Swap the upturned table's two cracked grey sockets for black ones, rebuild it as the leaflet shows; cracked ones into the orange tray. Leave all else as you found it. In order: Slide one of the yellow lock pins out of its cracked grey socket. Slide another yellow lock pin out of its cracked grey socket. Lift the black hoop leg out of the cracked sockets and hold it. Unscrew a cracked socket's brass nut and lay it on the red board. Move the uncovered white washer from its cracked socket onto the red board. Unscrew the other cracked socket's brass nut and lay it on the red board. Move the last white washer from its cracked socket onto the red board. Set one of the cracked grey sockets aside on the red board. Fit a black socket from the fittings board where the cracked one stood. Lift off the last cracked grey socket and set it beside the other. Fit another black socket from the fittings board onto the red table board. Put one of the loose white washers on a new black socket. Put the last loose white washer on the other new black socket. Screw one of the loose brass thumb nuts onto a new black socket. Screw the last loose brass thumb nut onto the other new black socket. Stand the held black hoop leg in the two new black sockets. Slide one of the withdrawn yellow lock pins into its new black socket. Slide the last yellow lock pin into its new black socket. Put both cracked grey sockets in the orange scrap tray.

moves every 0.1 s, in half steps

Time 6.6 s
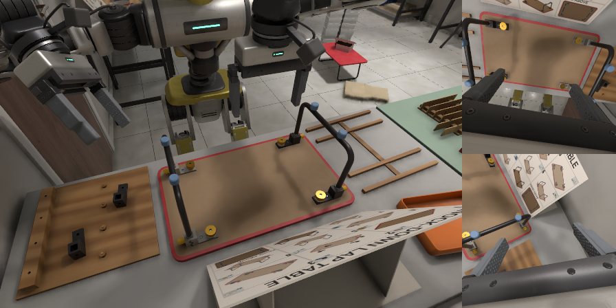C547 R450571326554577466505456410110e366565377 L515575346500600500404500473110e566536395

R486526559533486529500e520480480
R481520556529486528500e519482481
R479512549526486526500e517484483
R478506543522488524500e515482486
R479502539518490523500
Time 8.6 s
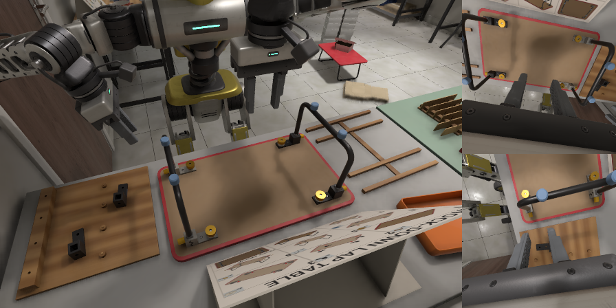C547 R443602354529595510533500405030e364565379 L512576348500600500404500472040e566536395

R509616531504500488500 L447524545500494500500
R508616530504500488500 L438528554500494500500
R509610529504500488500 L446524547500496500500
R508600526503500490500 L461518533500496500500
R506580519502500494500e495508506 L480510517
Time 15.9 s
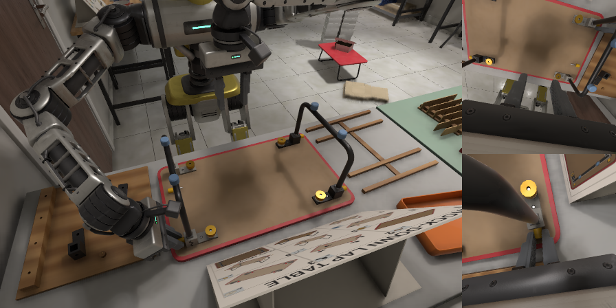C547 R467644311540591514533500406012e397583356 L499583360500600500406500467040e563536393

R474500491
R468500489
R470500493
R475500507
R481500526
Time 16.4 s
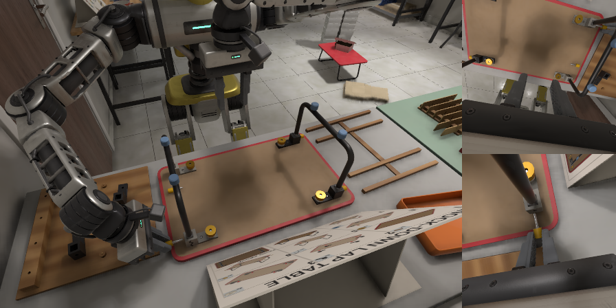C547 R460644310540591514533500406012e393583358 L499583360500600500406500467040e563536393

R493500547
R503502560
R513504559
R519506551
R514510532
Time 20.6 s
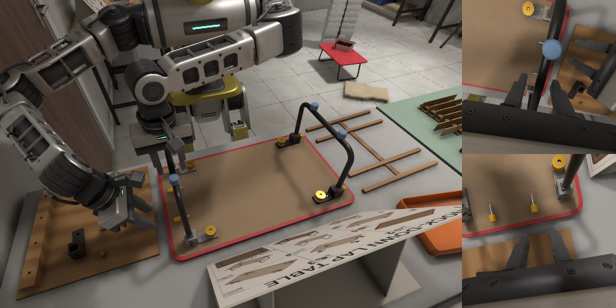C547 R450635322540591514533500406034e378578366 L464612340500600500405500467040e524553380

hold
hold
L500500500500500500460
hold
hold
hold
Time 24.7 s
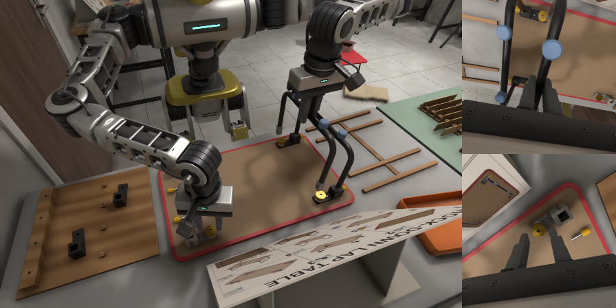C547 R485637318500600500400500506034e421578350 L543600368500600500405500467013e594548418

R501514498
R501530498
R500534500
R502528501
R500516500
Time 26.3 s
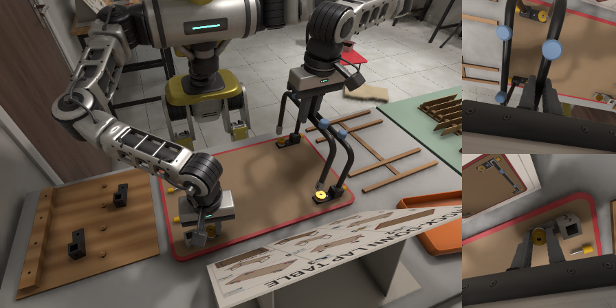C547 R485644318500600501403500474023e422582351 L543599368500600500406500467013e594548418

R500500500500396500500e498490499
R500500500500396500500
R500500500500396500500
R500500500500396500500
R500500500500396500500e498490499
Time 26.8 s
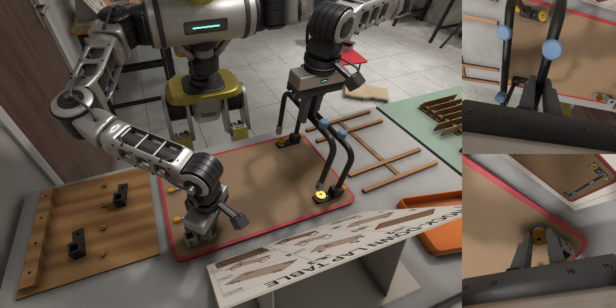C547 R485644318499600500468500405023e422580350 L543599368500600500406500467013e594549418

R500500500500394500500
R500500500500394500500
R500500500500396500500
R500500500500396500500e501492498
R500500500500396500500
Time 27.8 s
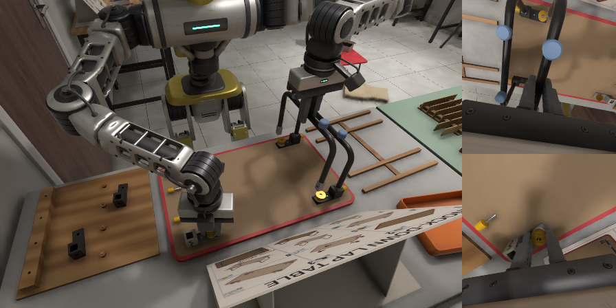C547 R485644318500600499600500508023e422577350 L543600368500600500406500467013e594549418

R500500500500394500500
R500500500500402500500
R500500500500440500500e501492498
R500500500500480500500
hold
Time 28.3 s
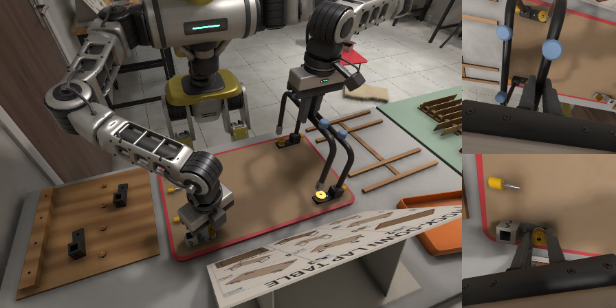C547 R485644318500600499573500568023e422576350 L543599368500600500406500467013e594549418

R500500500500500500500
R500500500500500500510
hold
hold
hold
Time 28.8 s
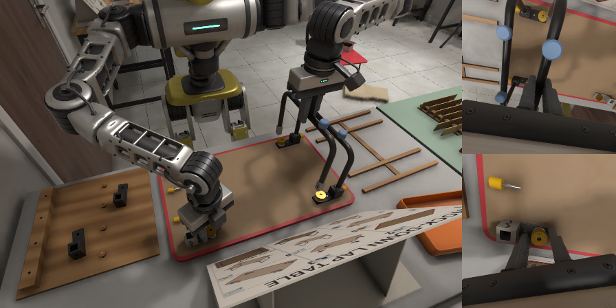C547 R485644318500600499573500568033e422576350 L543599367500600500406500467013e594549418

R500500500500508500500
R500500500500546500500
R500500500500588500500
R500500500500606500500
R500500500500610500500e503500500
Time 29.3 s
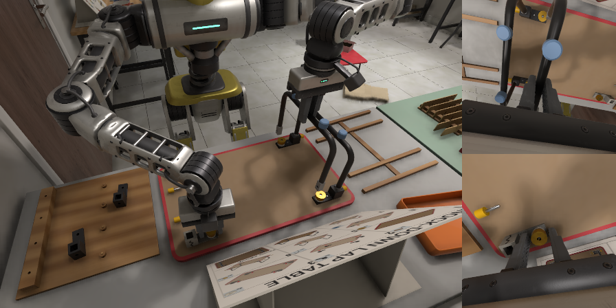C547 R485644318500600499600500510033e422577350 L543599367500600500406500467013e594549418

R500500500500612500500
R500500500500610500500
R500500500500610500500
R500500500500612500500e503502500
R500500500500610500500
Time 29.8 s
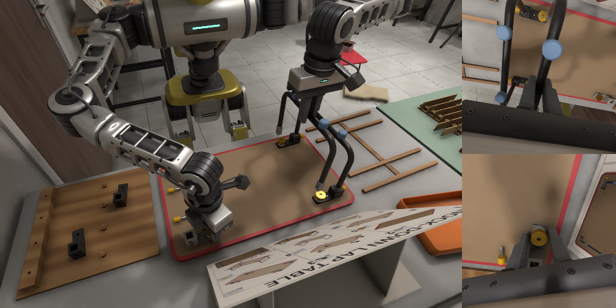C547 R485644318499600500558500418033e422578350 L543600368500600500406500467013e594549418

R500500500500610500500
R499500502500612500500
R500500500500612500500e499504502
R500500500500610500500
R500500500500610500500e500502500
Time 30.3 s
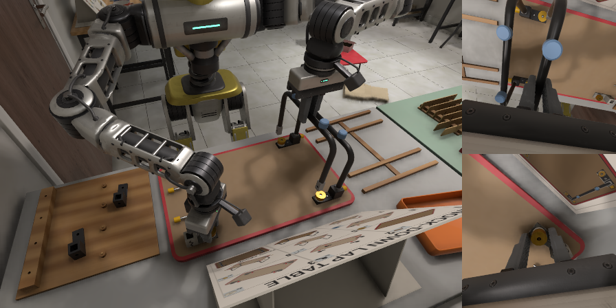C547 R485644318500600500458500409033e422580350 L543599367500600500406500467013e594548418

R500500500500610500500
R498500499500610500500
R500500500500610500500e499504502
R500500500500612500500
R500500500500612500500
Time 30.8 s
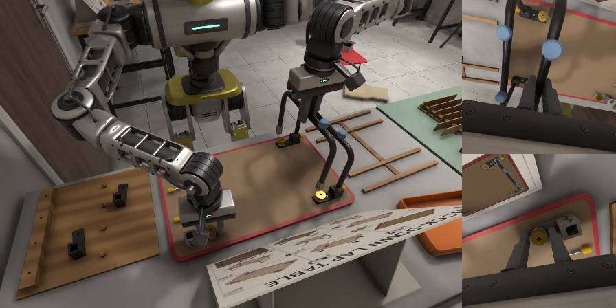C547 R485644318500600500400500491033e422581351 L543599367500600500406500467013e594548418

R500500500500610500500
R500500500498610499500e497504500
R500500500500610500500
R500500500500610500500
R500500500500610500500
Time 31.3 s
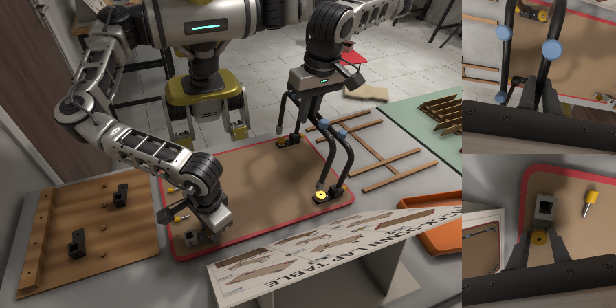C547 R485644318500600500442500581033e422583351 L543600368500600500406500467013e594549418

R500500500500612500500e499504502
R500500500500604500500
R500500500500564500500
R500500500500522500500
hold
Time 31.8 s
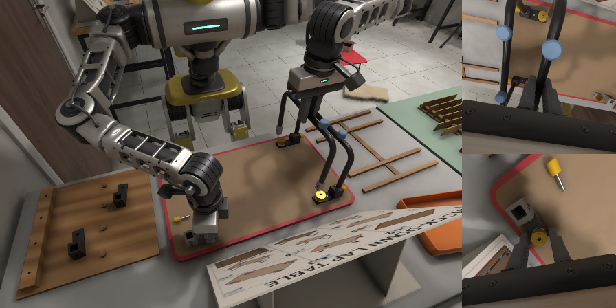C547 R485644318500600500498500600033e422585352 L543599367500600500406500467013e594549418

hold
R500500500500500500467
hold
hold
hold
R500500500498476499500
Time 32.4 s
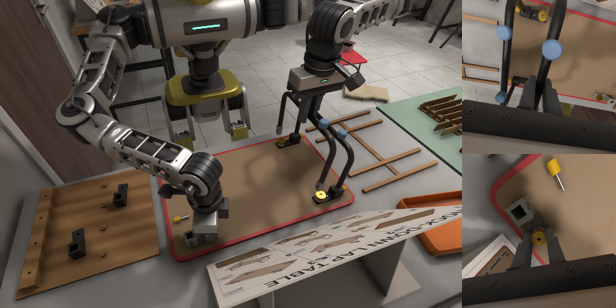C547 R485644318500600500499500600023e422585352 L543599368500600500406500467013e594549418

R500500500498434499500
R500500500500406500500
R500500500500398500500e500488497
R500500500500398500500
R500500500500398500500
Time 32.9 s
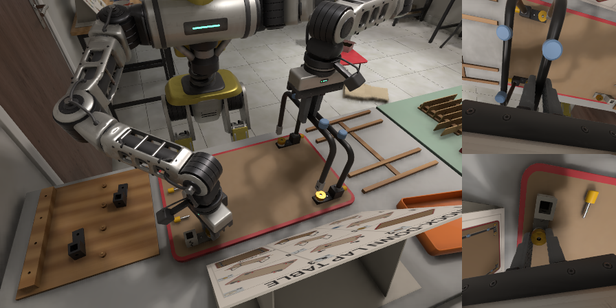C547 R485644318500600500427500568023e421583351 L543599368500600500406500467013e594549418

R500500500500398500500
R500500500500398500500e500486497
R500500500500396500500
R500500500500396500500
R500500500500398500500
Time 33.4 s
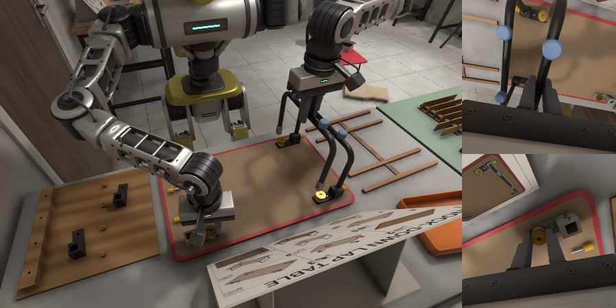C547 R485644318500600501403500478023e422581351 L543600368500600500406500467013e594549418

R500500500500398500500
R500500500500398500500
R500500500500396500500e501492498
R500500500500396500500
R500500500500398500500
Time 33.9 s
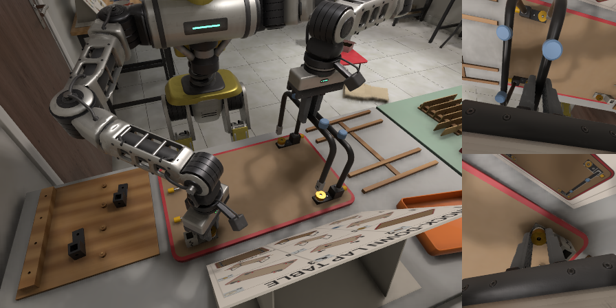C547 R485644318499600500463500407023e422580350 L543599367500600500406500467013e594548418

R500500500500398500500e498492499
R500500500500396500500
R500500500500396500500
R500500500500398500500
R500500500500398500500e501492498
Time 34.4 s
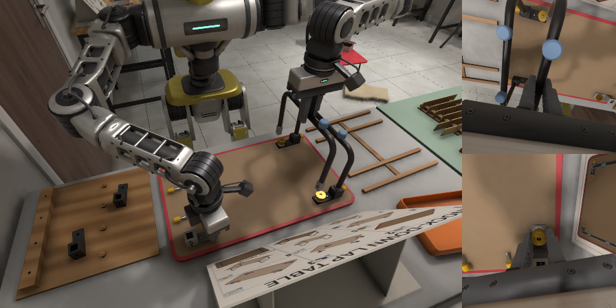C547 R485644318499600500548500412023e422579350 L543599368500600500406500467013e594549418

R500500500500398500500
R500500500500396500500
R500500500500396500500
R500500500500398500500e501492498
R500500500500398500500
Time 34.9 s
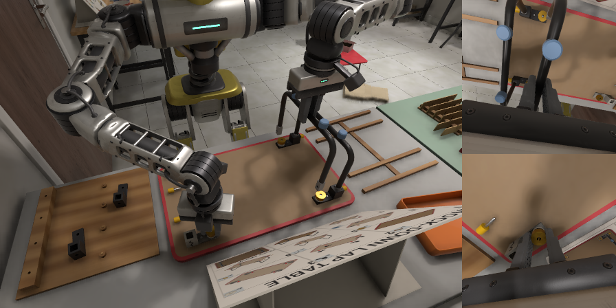C547 R485644318500600499600500490023e422577350 L543599368500600500406500467013e594548418

R500500500500398500500
R500500500500396500500
R500500500500420500500
R500500500500462500500
hold
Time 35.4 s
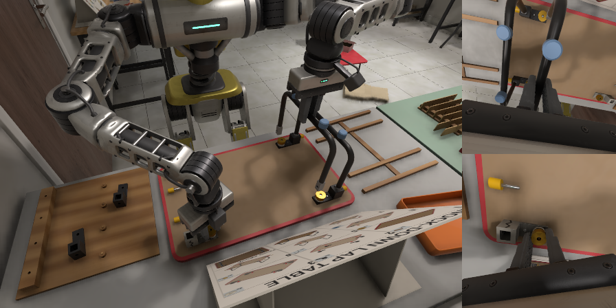C547 R485644318500600500573500568023e422577350 L543600368500600500406500467013e594548418

hold
R500500500500500500510
hold
hold
hold
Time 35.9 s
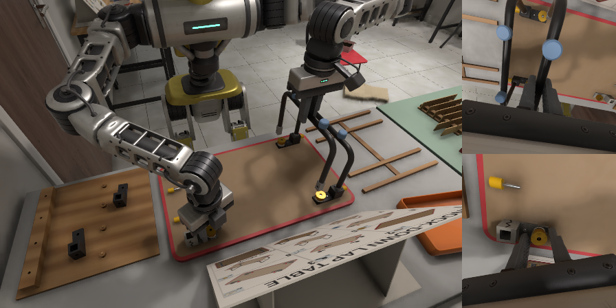C547 R485644318500600500573500568033e422577350 L543599368500600500406500467013e594548418

R500500500500508500500
R500500500500546500500e501494498
R500500500500588500500
R500498500500606500500
R500500500500610500500
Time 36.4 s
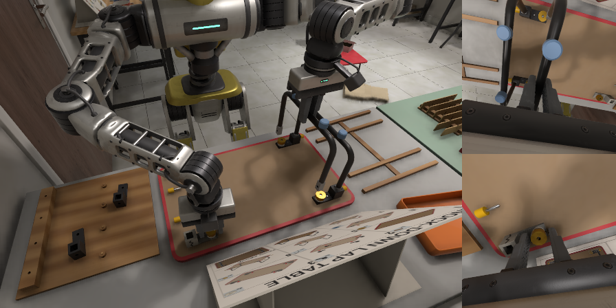C547 R485644318500600500599500510033e422577350 L543599368500600500406500467013e594549418

R500502500500612500500e499502502
R500500500500612500500
R500498500500610500500
R500500500500610500500
R500502500500610500500e499504502
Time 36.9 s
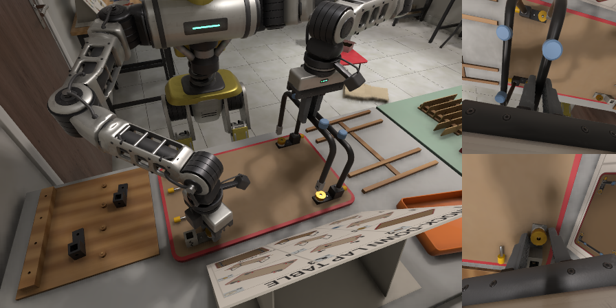C547 R485644317500600500558500419033e422578350 L543600367500600500406500467013e594548418

R500500500500610500500
R500500500500612500500e500500500
R499500502500612500500
R500500500500610500500
R500500500501610498500
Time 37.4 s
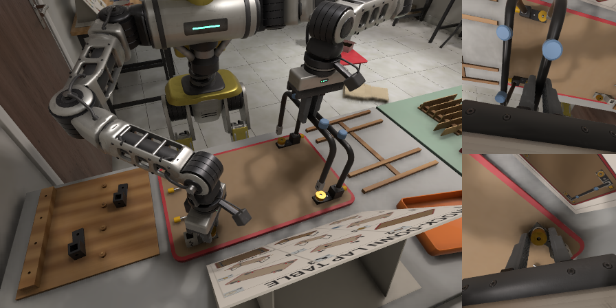C547 R485644318500600500459500409033e422579350 L543599368500600500406500467013e594549418

R500500500501610498500e500502500
R500500500500610500500
R500500500500612500500
R500500500500612500500
R500500500500610500500e499506502
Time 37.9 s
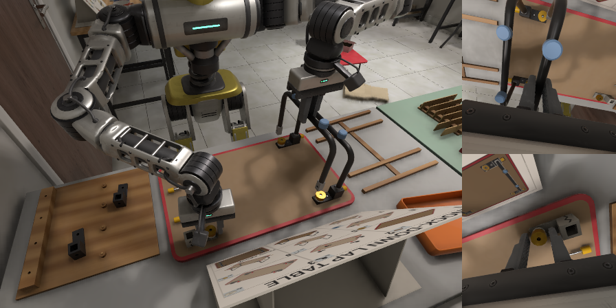C547 R485644317500600500400500491033e421581351 L543600367500600500406500467013e594548418

R500500500500610500500
R500500500500610500500
R500500500500610500500e499504502
R500500500500610500500
R500498500500612500500
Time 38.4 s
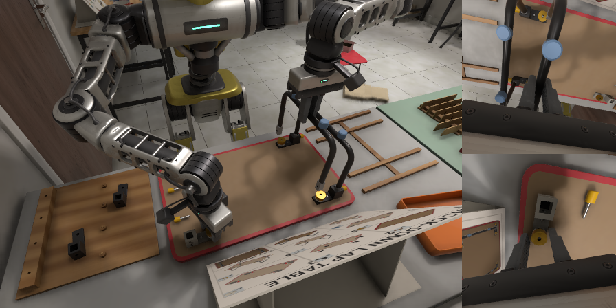C547 R485644317500600500442500581033e422583351 L543599368500600500406500467013e594548418

R500500500500612500500e499506502
R500502500500602500500
R500500500500564500500
hold
hold
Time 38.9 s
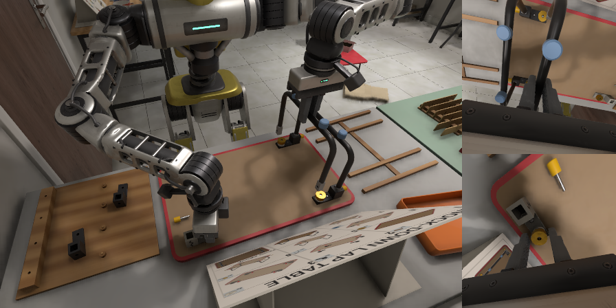C547 R485644317500600500498500600033e422584351 L543599367500600500406500467013e594549418

R500500500500500500500
hold
R500500500500500500467
hold
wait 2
R500500500500492500500
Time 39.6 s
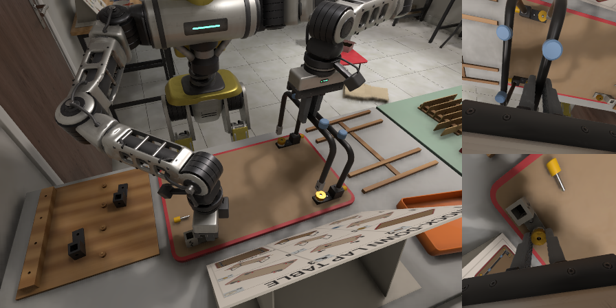C547 R485644318500600500498500600023e422584351 L543599368500600500406500467013e594549418

R500500500500454500500
R500500500500412500500
R500500500500392500500e496488499
R500500500500390500500
R500500500500390500500
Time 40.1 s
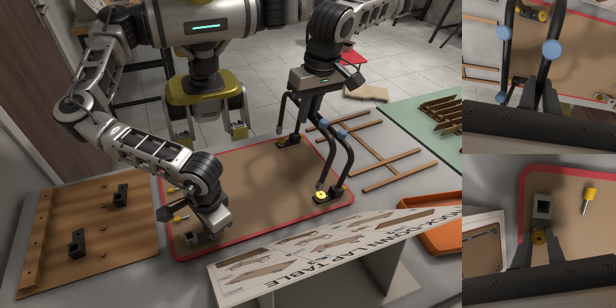C547 R485644318500600500430500571023e422583351 L543599368500600500406500467013e594548418

R500500500500390500500
R500500500500388500500e500488497
R500500500500388500500
R500500500500390500500
R500500500500390500500
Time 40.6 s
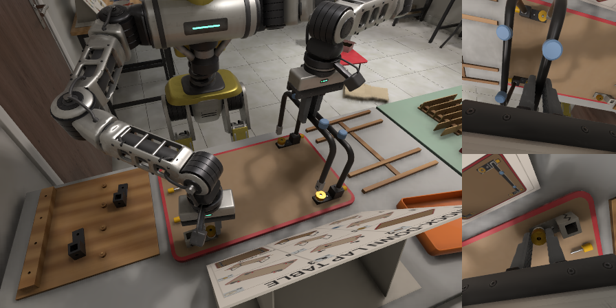C547 R485644318500600500403500475023e422581351 L543600368500600500406500467013e594549418

R500500500500388500500e498490499
R500500500500388500500
R500500500500390500500
R500500500500390500500
R500500500500390500500e501492498
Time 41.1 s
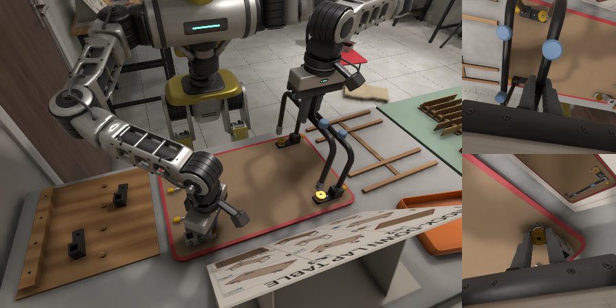C547 R485644318500600500463500407023e422579350 L543599367500600500406500467013e594548418

R500500500500390500500
R500500500500388500500
R500500500500388500500
R500500500500390500500e501492498
R500500500500390500500
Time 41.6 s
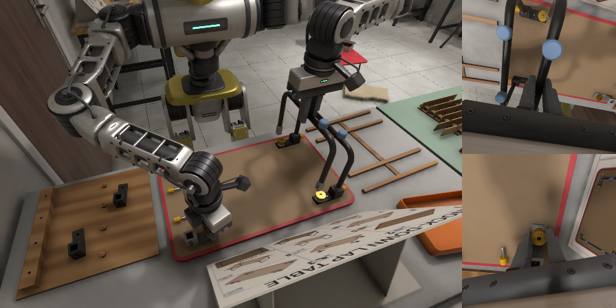C547 R485644317500600500570500429023e422578350 L543599368500600500406500467013e594548418

R500500500500388500500
R500500500500388500500
R500500500500390500500e501492498
R500500500500390500500
R500500500500390500500
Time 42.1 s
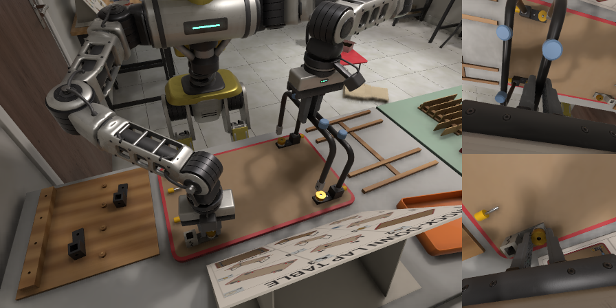C547 R485644317500600500597500525023e422576350 L543600368500600500406500467013e594548418

R500500500500396500500
R500500500500434500500
hold
hold
hold
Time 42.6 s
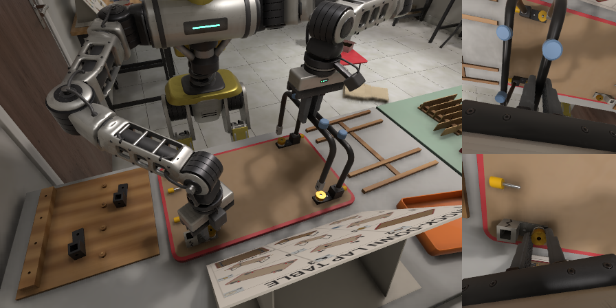C547 R485644317500600500573500568023e422577350 L543599368500600500406500467013e594548418

R500500500500500500510
hold
hold
hold
R500500500500524500500e501492498
R500500500500570500500
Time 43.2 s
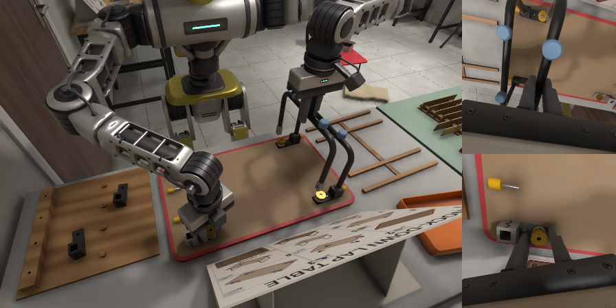C547 R485644317500600500578500563033e422576350 L543600368500600500406500467013e594549418

R500500500500600500500
R500500500500610500500
R497500500500612500500
R500500500500610500500e500500500
R500500500500610500500
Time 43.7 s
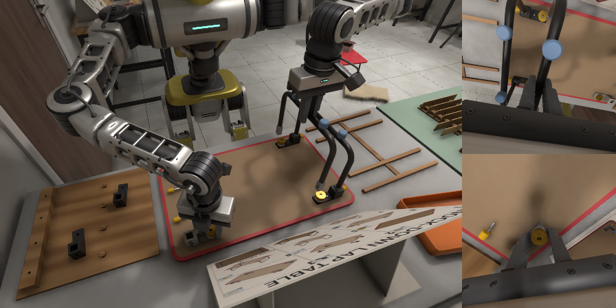C547 R485644317500600500595500468033e422577350 L543599367500600500406500467013e594548418

R500500500500610500500
R500500500500610500500
R500500500500612500500e503502500
R500500500500612500500
R500500500500610500500
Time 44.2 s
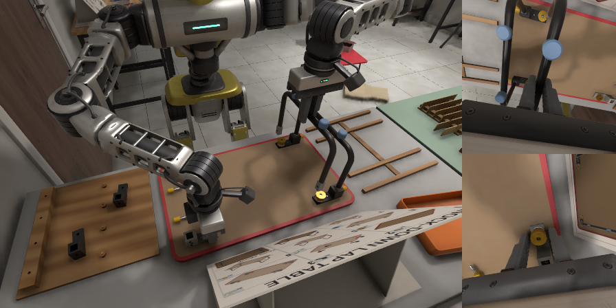C547 R485643317500600500520500402033e422578350 L543599368500600500406500467013e594548418

R499500502502610501500e499504502
R500500500500610500500
R502500501500610500500
R502500501500612500500e502506501
R500500500500612500500
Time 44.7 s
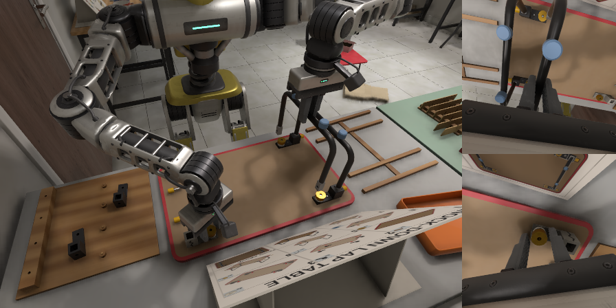C547 R485644318500600500433500426033e422580350 L543599368500600500406500467013e594548418

R498500499500610500500e500502500
R500500500500610500500
R500500500500610500500
R500500500501610498500
R500500500500612500500e499506502
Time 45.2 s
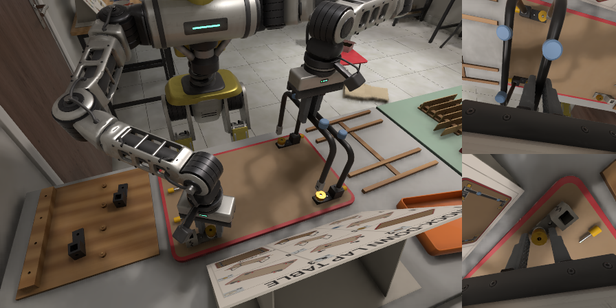C547 R485643317500600500405500532033e422582351 L543599368500600500406500467013e594548418

R500500500500612500500
R500500500500610500500
R500500500500610500500e499504502
R500500500500610500500
R500500500500586500500
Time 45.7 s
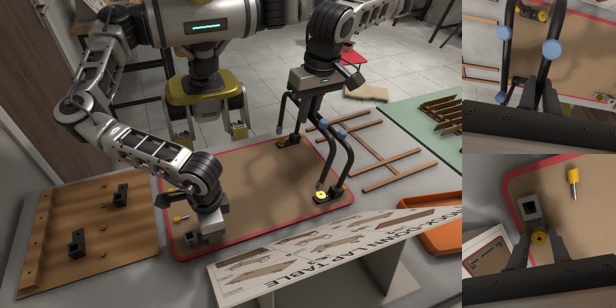C547 R485643317500600500470500595033e422584351 L543599367500600500406500467013e594548418

R500502500500542500500
R500500500
hold
hold
hold
R500500500500500500467
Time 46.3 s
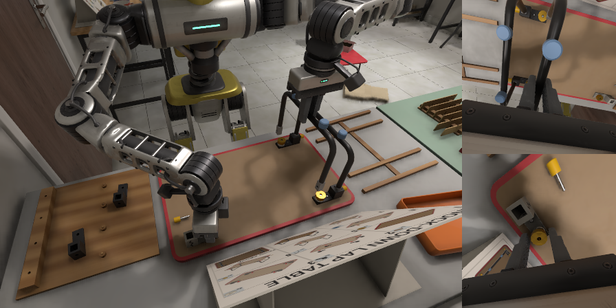C547 R485644317500600500498500600033e422584351 L543600368500600500406500467013e594548418

hold
hold
hold
R500500500500492500500
R500500500500456500500
